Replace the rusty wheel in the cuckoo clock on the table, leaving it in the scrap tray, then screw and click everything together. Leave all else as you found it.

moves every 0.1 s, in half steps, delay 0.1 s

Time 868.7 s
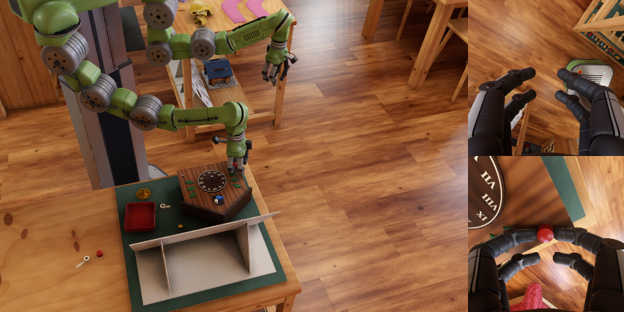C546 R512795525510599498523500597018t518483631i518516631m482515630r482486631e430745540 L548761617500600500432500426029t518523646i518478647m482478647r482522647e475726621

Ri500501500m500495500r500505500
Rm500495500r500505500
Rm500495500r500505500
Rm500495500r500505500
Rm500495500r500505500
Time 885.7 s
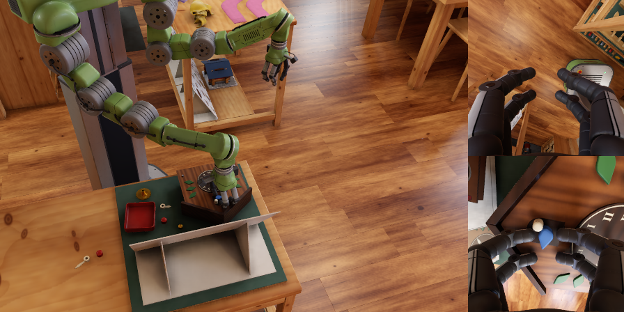C546 R498796489500600500452500588025t519480630i518520630m482520631r482480630e428737523 L547761617500600500432500426029t518523646i518478647m482478647r482522647e476726621

Rt500504501i500496501m500495500r500505500
hold
Rt500503501i500496501m500495500r500505500
Rt500502501i500496501m500495500r500505500
Rt500502501i500496501m500495500r500505500
R494508500t500503501i500501501m500495500r500505500
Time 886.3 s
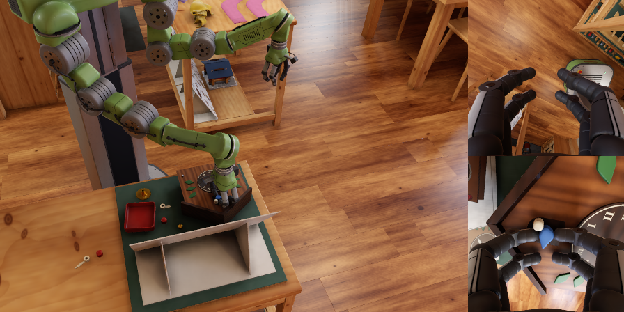C546 R498796489500600500452500588016t519485630i518516630m482513631r482487630e428737523 L547761617500600500432500426029t518523646i518478647m482478647r482522647e476726621

Rt500498500m500495500r500505500
Rm500495500r500505500
Rm500495500r500505500
Rt500503499i500497499m500496497r500504497
Rt500510496i500486493m500486490r500513490
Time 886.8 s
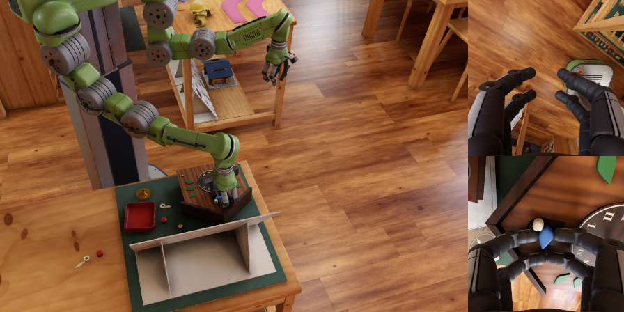C546 R498796489500600500452500588016t519484629i518516629m482507631r482493631e428737523 L547761617500600500432500426029t518523646i518478647m482478647r482522647e476726621

Rt500517491i500477486m500478482r500522482
Rt500517490i500475484m500477480r500523481
Rt500517490i500474483m500476481r500524481
R496502502504500501500i500473483r500524482
R494498500507500501500
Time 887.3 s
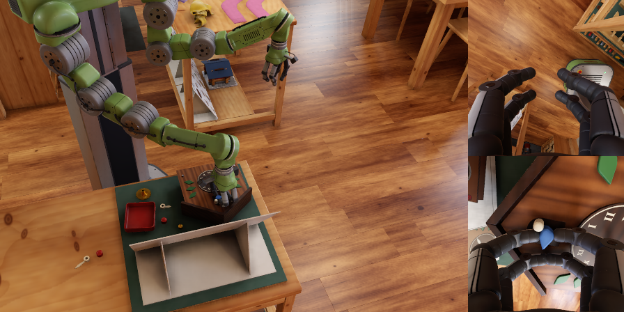C546 R498796489499600500452499588012t519487629i518515629m482505629r482495628e429737522 L547761617500600500432500426029t518523646i518478647m482478647r482522647e476726621

R494494500510502501500t500517489
R494492500510502501500
R497490500507500501500
R496488502504500501500
R496488502i500473480
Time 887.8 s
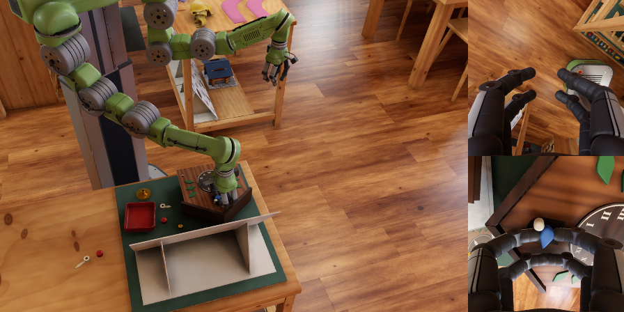C546 R498795489498600507452493587012t519487629i518515630m482505629r482495629e430735520 L548761616500600500432500426029t518523646i518478647m482478647r482522647e475726621

R496488502
hold
hold
hold
R496502502
R496508502
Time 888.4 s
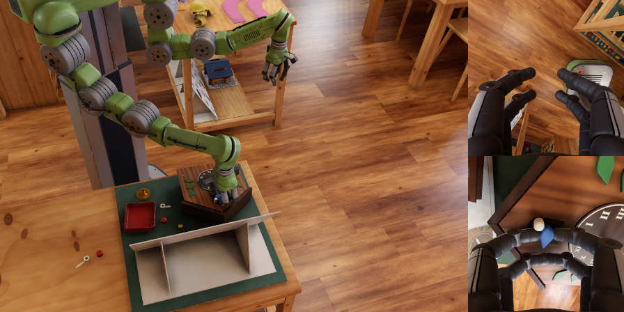C546 R498794489498600507452493587012t519487630i518515631m482505629r482495629e430734520 L548761617500600500432500426029t518523646i518478647m482478647r482522647e475726621

R496510502497502500500
R496508502493502499500
R496506502491502497500
R497504500491500497500
R497506500496500499500
